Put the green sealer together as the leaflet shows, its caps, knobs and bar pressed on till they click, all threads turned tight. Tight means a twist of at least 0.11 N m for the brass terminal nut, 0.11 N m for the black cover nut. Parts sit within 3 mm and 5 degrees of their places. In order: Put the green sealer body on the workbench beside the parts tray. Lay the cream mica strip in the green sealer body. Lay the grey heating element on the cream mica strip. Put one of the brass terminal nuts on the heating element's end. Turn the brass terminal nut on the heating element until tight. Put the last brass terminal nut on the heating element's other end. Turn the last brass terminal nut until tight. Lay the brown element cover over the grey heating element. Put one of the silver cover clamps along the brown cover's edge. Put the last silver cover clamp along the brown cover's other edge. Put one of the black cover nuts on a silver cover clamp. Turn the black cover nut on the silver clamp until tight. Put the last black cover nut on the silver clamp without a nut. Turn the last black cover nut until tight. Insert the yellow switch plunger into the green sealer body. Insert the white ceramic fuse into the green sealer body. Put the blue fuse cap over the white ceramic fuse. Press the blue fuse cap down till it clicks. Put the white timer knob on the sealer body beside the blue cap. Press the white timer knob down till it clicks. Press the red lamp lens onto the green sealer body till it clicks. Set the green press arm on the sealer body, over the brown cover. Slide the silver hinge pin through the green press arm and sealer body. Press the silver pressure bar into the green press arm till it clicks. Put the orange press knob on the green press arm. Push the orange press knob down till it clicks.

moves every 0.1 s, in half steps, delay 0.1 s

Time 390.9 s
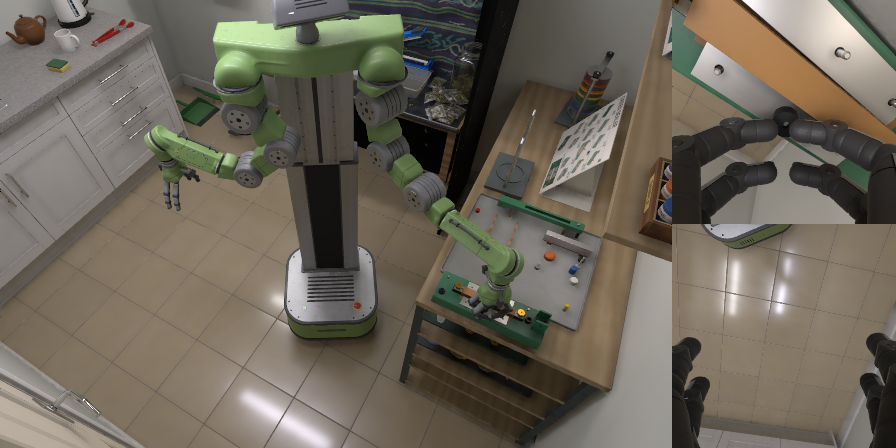C552 R346804521500600500472500404126t518426647i518574647m482574647r482426647e418766509 L605823404499599488599499489007t519511630i518488630m482487631r482512630e558756471

L486514511500626500500t499506504
L486514513500624500500t500506504
L490512516501616502500t500506504
L494504512499576503500t500506504
L498494505499524503500t500506504i500497503
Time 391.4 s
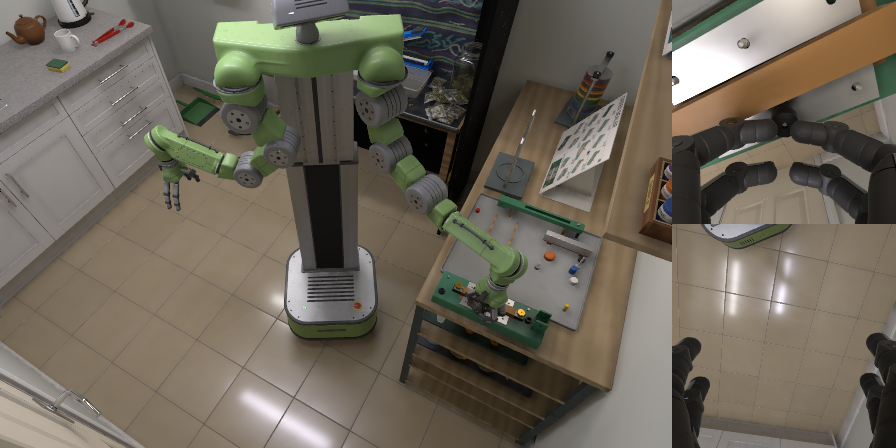C552 R346804521500600500472500404126t518426647i518574647m482574647r482426647e418766509 L601823408490599496538500407009t518513631i518487631m482487631r482512630e559756469

L503494496499458503500
L508496489499408503500i500499501
L511498490500384500500t501497498i500502498
L512498492500378500500t500495497
L515498495500376500500i500502498
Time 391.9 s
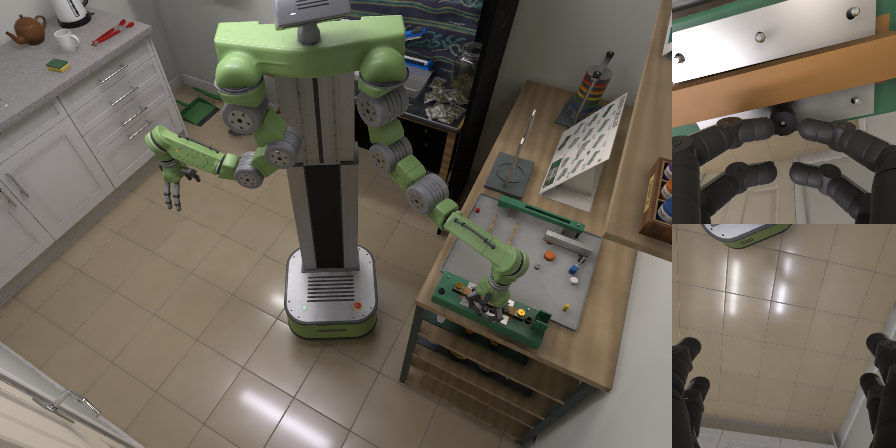C552 R346804521500600500472500404126t518426647i518574647m482574647r482426647e418766509 L604822405495599489590500456012t519515632i518486632m482487631r482512630e558755471

L516498497500376500500t500498498
L517500503500378500500
L518498505500378500500
L516498510500376500500
L513498514500376500500
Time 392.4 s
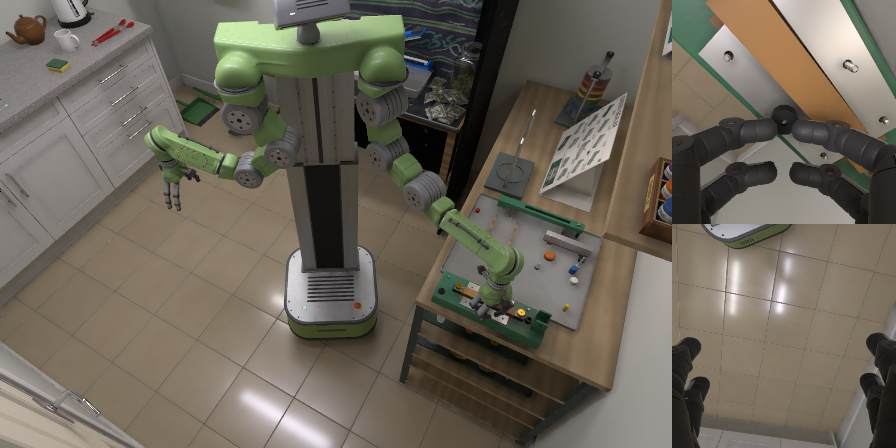C552 R346804520500600500472500404126t518426647i518574647m482574647r482426647e418766509 L609822405507599491579500561009t518513630i518487631m482487631r482512630e556753471

L510500517500376500500
L507498519500376500500
L502498519500378500500
L499498521500378500500
L494500520500376500500
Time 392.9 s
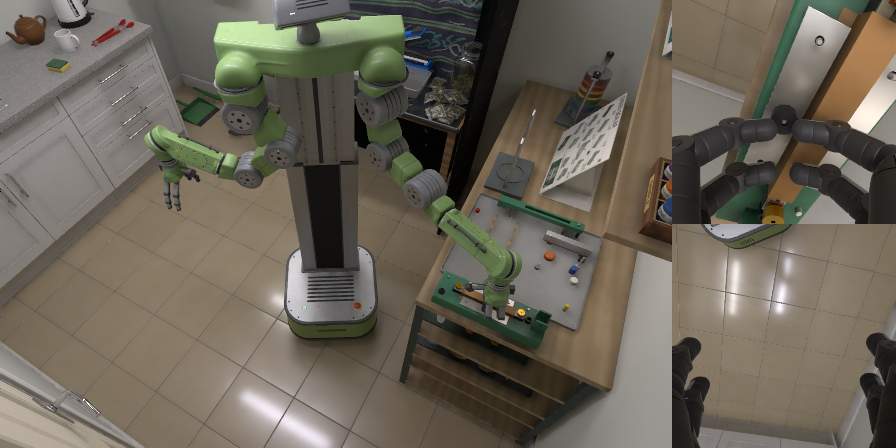C552 R346804520500600500472500404126t518426647i518574647m482574647r482426647e418766509 L610822410511599502482500598009t518513630i518487631m482487631r482512630e557748469

L492498520500376500500
L488498517500378500500
L486498513500378500500
L484498508500376500500
L482498504500376500500
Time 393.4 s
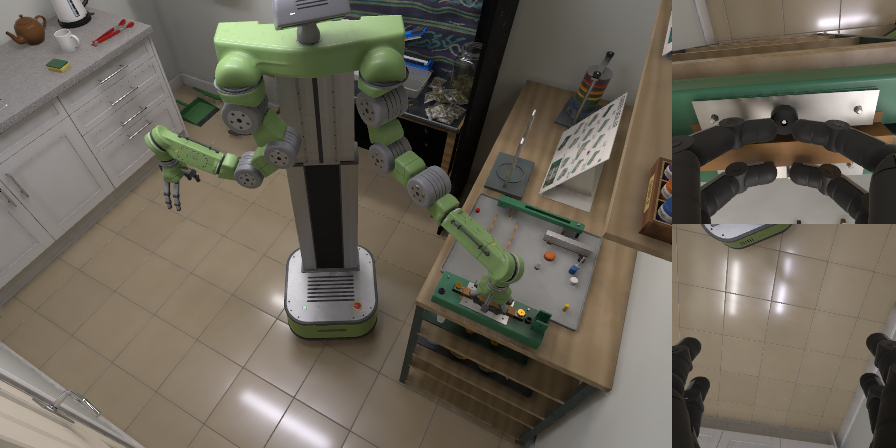C552 R346804521500600500472500404126t518426647i518574647m482574647r482426647e418766509 L608822414505599511408500539009t518513630i518487631m482487631r482512630e559741466

L481498502500376500500
L482498500501384502500
L489498501501426502500
L495498503500470500500
hold
